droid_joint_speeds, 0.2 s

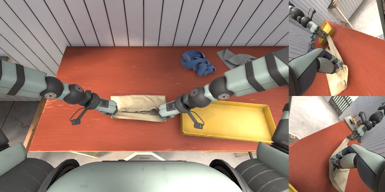R joints 122 31 22 133 -2 1 -102, 318 -89 930, 0 0 -100, 0 100 0, 0, tips 12 43 102, 19 42 106, 4 36 104, -11 38 102. L joints 125 39 14 129 -1 -7 -110, 336 147 922, 0 0 -100, -2 100 0, 0, tips 12 -35 104, 18 -41 105, 3 -40 106, -11 -38 102. Torso joints 802. Base. Head 0 62. Camera 119 0 1516, 47 0 -88, 0 -100 0

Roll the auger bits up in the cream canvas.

[0.18, 0.01, 0.06, -0.06, 0.10, -0.20, 0.14, 1.00, 0.000, 0.000, 0.000, 0.000, 0.000, 0.000, 0.000, 0.000, 0.000, 0.000, 0.000, 0.000, 0.18, 0.00, 0.00, 0.01, 0.05, -0.13, 0.09, 1.00, 0.000, 0.000, 0.000, 0.000, 0.000, 0.000, 0.000, 0.000, 0.000, 0.000, 0.000, 0.000, 0.002, 0.000, 0.000, 0.00, 0.00, 0.00]
